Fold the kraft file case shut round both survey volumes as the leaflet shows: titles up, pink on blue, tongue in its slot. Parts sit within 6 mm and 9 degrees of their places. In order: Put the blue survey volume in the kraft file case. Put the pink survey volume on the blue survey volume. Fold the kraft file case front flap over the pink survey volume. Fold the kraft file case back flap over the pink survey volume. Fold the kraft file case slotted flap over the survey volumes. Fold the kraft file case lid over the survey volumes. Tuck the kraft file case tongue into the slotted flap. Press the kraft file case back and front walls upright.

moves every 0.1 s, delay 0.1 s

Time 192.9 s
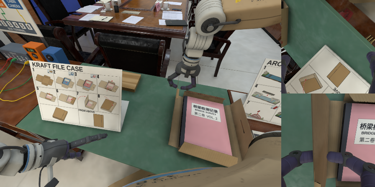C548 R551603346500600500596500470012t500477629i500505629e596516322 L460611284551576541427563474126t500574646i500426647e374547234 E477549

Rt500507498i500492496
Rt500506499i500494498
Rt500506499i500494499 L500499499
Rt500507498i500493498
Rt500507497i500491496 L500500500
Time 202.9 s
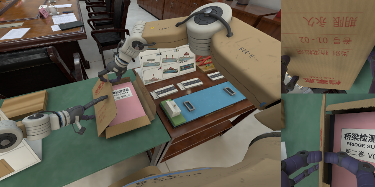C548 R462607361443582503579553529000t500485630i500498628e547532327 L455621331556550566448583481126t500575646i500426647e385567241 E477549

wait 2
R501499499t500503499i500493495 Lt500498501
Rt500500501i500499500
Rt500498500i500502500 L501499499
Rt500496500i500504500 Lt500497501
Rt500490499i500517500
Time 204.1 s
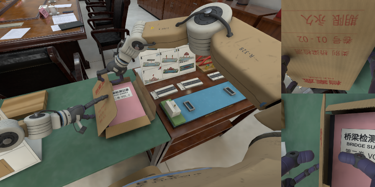C548 R462607361443582503579553530035t500472630i500524630e547532327 L455621332556550566448583481126t500574646i500426647e385567242 E477549

R501495499
R504490500
R510484502
R516478504
R516479504
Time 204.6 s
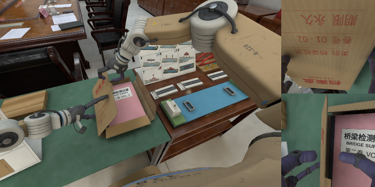C548 R464603362443582503579553530033t500475630i500524630e549529327 L455621332556550566448583481126t500574646i500426647e385567242 E477549

R510487502
hold
hold
hold
R516499498493508499500t500504500i500495500 Lt500499500
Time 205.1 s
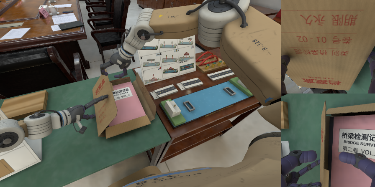C548 R467599363443582503579553530033t500475630i500524630e552526328 L455621332556550566448583481126t500574646i500426647e385567242 E477549

R531499497485517498500
R546499496478526497500t500504500i500495500
R553500495475529496500t500503500i500495500
R558501496473532496500i500495500
R558501496471533496500t500503500i500495500
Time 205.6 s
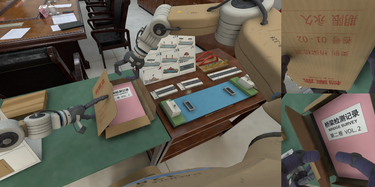C548 R485599362447585497584552482021t500480630i500518630e565526330 L455621332556550566448583481126t500574646i500426647e385567242 E477549

R556503495471532496500t500503500i500495500
R554508494471532495500t500504500i500495500
R549519494471532495500t500504500i500495500
R543531495472531496500t500504500i500495500
R531542495477526497500t500504500i500495500
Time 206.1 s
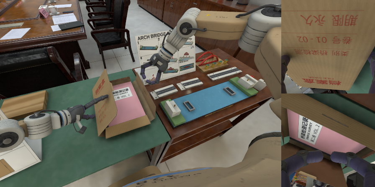C548 R512605360448584485557521420009t500485630i500511631e585531329 L455621332556550566448583481126t500574646i500426647e385567242 E477549

R520549494482521497500t500504500i500495500 Lt500499501
R506550493490512498500t500504500i500495500
R496547494t500504500i500497500
R491541494500501499500t500504500 Lt500499500
R490531495t500505500
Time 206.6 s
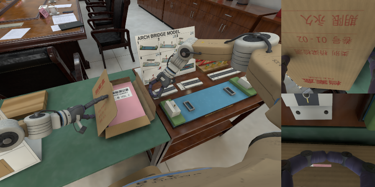C548 R517630357446582479535500406000t500491630i500505631e586547329 L455621332556550566448583481126t500575646i500426647e385567242 E477549

R491523495t500501499i500498499
R494517496t500502498i500495498
R497508498i500495497
hold
hold
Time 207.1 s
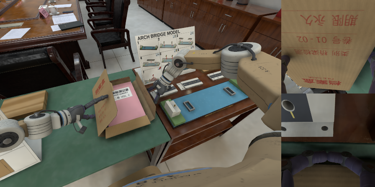C548 R514640356446582480535500406000t500492630i500505631e581554329 L455621332556550566448583481126t500575646i500426647e385567242 E477549

hold
R496497497 L501498499
R493496496t500501498i500497498 L502498500499500502500
R491494495 L505498501498500505500
R492492495t500501499 L508497502497500509500
R492491496 L511497503496500511500t500499501
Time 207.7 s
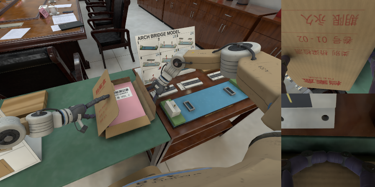C548 R512638355446582480535500406000t500491629i500504630e581554329 L456621332553554565444580479126t500575646i500426647e385566243 E477549

R491492495t500506497i500490494 L512498503495500512500
R490496495t500508495i500488492 L512498503496500512500
R490500495t500508495i500488492 L511498503496500511500t500496502
R492499495t500508495 L511499503496500510500t500495502
R493497496 L511500503496500510500t500494502
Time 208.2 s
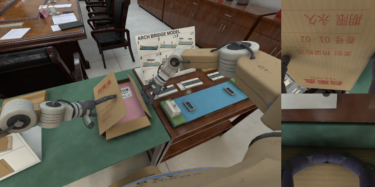C548 R507637354446582480535500406000t500492629i500503629e579553329 L461621334542568561430567474126t500578645i500426647e391560253 E477549

R494496496t500509495i500487492 L510501503496500510500t500493502
R495496496t500510494i500484490 L508501502496500510500
R495496496t500512492i500482487 L507502501497500510500t500493503
R495497497t500514491i500480485 L506502501497500510500t500493503
R496497497t500515489i500478482 L504501500t500493503
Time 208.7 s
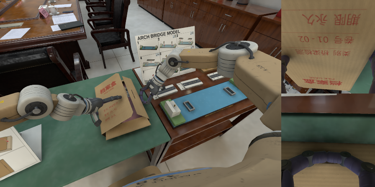C548 R505636352446582480535500406000t500492629i500503630e578553329 L464623335529577556420552470126t500576645i500425646e400556262 E477549

Rt500516488i500476480 L502500500499500503500i500502500
Li500502501
Lt500494502
R498498498 Li500502501
L501498499
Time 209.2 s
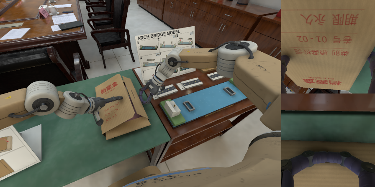C548 R504636352446582480535500406000t500493629i500503629e578553329 L464624336525580555418548469126t500574646i500425646e404554264 E477549

R497498498 L502498500500500500500i500503501
R497498497 L503498500
R497498497 L503498500500500500500t500495502
R497498497 L503498500500500501500
Le506496504
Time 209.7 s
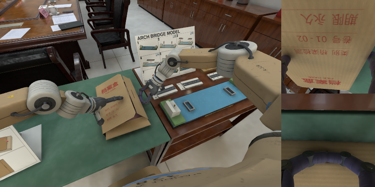C548 R504636352446582480535500406000t500493629i500503629e577553329 L465624336525580554417547469126t500574646i500427647e405554265 E477549

Lt500495501i500501500
hold
hold
Lt500495502
L501498499500500499500i500499500
L500497498501500497500
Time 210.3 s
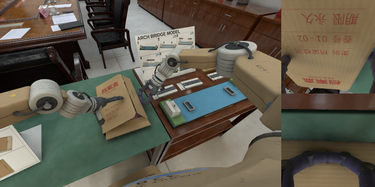C548 R504636352446582480535500406000t500493629i500503629e577553329 L465624336524580554417546469126t500575646i500427647e406553266 E477549

L499496498501500496500
R498498498 L499497498501500497500
R499498498 L500498499
L501499499500500501500
L502500499499500503500t500496502
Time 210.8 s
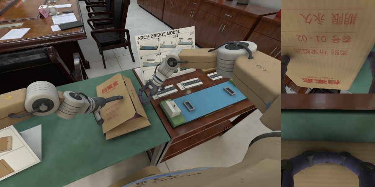C548 R504636352446582480535500406000t500493629i500503629e577553329 L465624336527579555419549469126t500574646i500426646e404554264 E477549

L502500500499500503500
L502500500499500503500
hold
Lt500496501
hold
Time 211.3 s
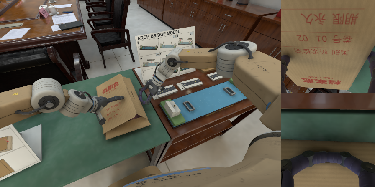C548 R504636352446582480535500406000t500493629i500503629e577553329 L466624336523581554416545468126t500575646i500426647e407553266 E477549

hold
L501500499499500502500t500497501
L501501499498500504500t500496502
R500498499 L502503499498500506500
L501503499498500507500
R501498499 L501504499497500507500
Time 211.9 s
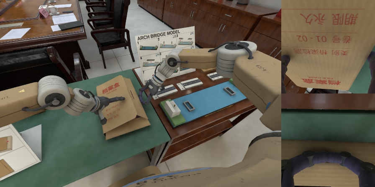C548 R504636352446582480535500406000t500493629i500503629e577553329 L466625336518583552414539467126t500574646i500426647e410552268 E477549

L501504499497500507500t500497501
R500499499 L500504499498500506500
R500499499t500514490i500478483 L500502499499500505500t500499500i500502501
Rt500516488i500476480 L500501499499500504500
L500501498499500503500i500503501
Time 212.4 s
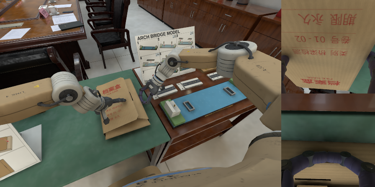C548 R504636352446582480535500406000t500493629i500503629e577553329 L466627337509587549410529466126t500573647i500425646e417551271 E477549

Lt500500499
Lt500501500i500503501
Lt500500501
Lt500499501
Lt500500499
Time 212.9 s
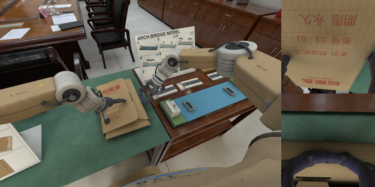C548 R504636352446582480535500406000t500493629i500503629e577553329 L467628336508587548410527466126t500574647i500426646e419550272 E477549

Lt500500499
Li500503501
L498498498t500501500
hold
Rt500515490i500478482
Rt500512492i500481486
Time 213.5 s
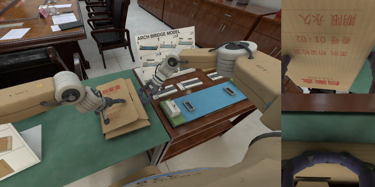C548 R504636352446582480535500406000t500493629i500503629e577553329 L466628336508587548410527466126t500575646i500427647e419550272 E477549

Rt500514491i500479484
Rt500516488i500476480 L500499499500500501500
L500500499499500502500i500501501
L500501499499500503500
L501501499499500503500
L501500499499500502500
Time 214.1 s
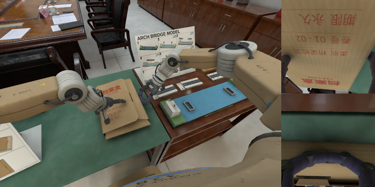C548 R504636353446582480535500406000t500493629i500503629e577553329 L466628336505588547409524466126t500575646i500427647e420550272 E477549

hold
L499499498500500501500
hold
Li500500499
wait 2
L500499499i500499500
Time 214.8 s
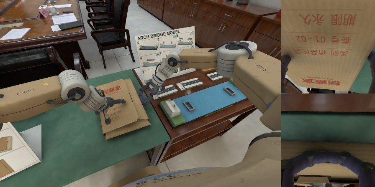C548 R504636352446582480535500406000t500493629i500503629e577553329 L466628336504588547409522466126t500575646i500427646e422550273 E477549

L501500499499500501500
L501500499499500502500
L500500498499500503500
L500500498499500503500
L500500499499500503500
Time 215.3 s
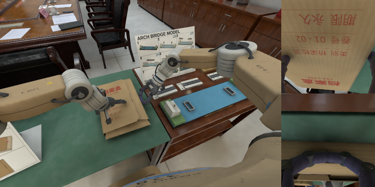C548 R504636352446582480535500406000t500493629i500503629e577553329 L467629336502589545408519465126t500575646i500426646e424550273 E477549

hold
hold
hold
L499500498500500502500
L499501498499500503500
L500502498499500504500i500501501
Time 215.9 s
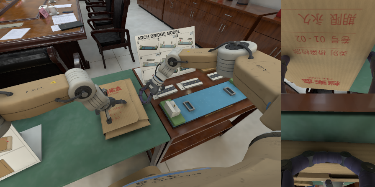C548 R504636352446582480535500406000t500493629i500503629e577553329 L467629336499589545408516465126t500575646i500425646e426549274 E477549

L500502498499500504500
Rt500514490i500478483 L500501498499500503500
hold
Rt500512492i500481486 Li500502500
Rt500513491i500480485
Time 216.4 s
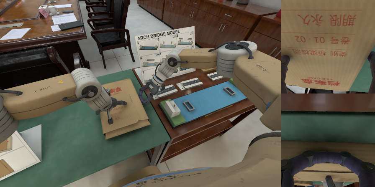C548 R504636352446582480535500406000t500493629i500503630e577553329 L467630336495590543407512465126t500575646i500425647e430549274 E477549

R500498498i500479484 L499499498
R503497499t500505500i500490497 L497496498500500501500
R507493501t500481514i500515511 L496491496i500502501
R510476502500501500500t500464516i500540516 L498482492
R509460502500503500500t500462512i500540512 L502474486500500500500i500499500
R506458502499514498500i500532506e520478499 L513470478500501497500i500499500e494481501
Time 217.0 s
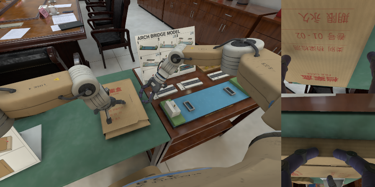C548 R507630353446582481534500406040t500468644i500525644e580551329 L466626334494590543407511465126t500575646i500427647e429548274 E477549

R502467503497525496500 L524471472499503493500e493477500
R499479503497531496500t500497500i500507501 L533480470499505489500e493486499
R497486503497533495500 L540489471499506486500e493499499
R497490503497534495500 L544494471499507484500
R497490503497533495500 L544494472499507484500
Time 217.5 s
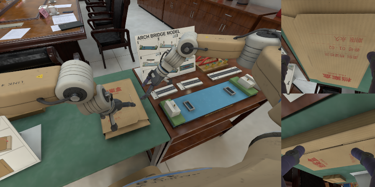C548 R507617356448585503487495401079t500452646i500548647e590544328 L482615322512589543408526472126t500575646i500426647e425540274 E477549

R497489503497533496500 L544494472499507484500
R497490503497534495500 L545495471499507483500e497522497
R497490503497534495500 L544495472499507483500e498525496
R496490503497533495500 L544495472499507484500
R496491503497533495500 L543495472500507484500
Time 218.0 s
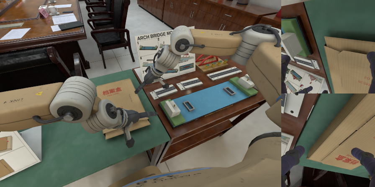C548 R507614359463590525434494426079t500452646i500548647e585542329 L506614308542582539416551482126t500575646i500426647e423549273 E477549

R496490504497533495500e459479505 L544495472500507484500
R496490504497533495500e455471502 L543495472500507484500
R497490504497533495500e453468498 L543495472499507484500
R498492503498528495500e458475495 L535495477499506486500
R498493502499522496500e466484495 L528496482500505489500
